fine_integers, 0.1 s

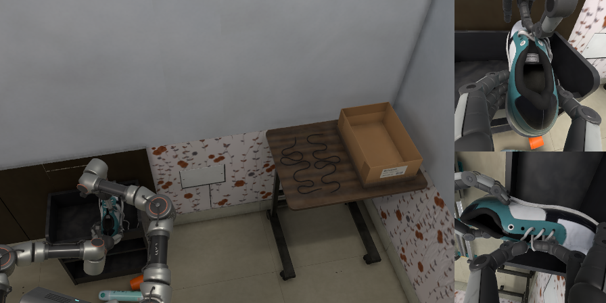R 680 -215 527, -8 -1 -100, 99 6 -8, 7, tips 0 -13 128, 23 103 129, 0 12 131, -23 103 129. L 602 -184 470, 84 -34 -43, -38 -93 -1, 74, tips 0 48 145, 23 -41 147, 0 -43 147, -23 -48 147. Base. Camera -541 -318 2212, 60 -22 -77, -36 -93 -2
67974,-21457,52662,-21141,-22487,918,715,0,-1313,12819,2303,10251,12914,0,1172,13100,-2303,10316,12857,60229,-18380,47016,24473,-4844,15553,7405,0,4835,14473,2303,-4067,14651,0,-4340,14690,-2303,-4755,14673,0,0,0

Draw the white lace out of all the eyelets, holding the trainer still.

68039,-21476,52379,-21111,-22455,953,121,0,-1017,12914,2303,10281,12887,0,672,13100,-2303,10256,12913,60365,-18419,46946,24487,-4873,15547,5932,0,2267,14176,2303,-2820,14514,0,-2932,14611,-2303,-3510,14682,3,7,1
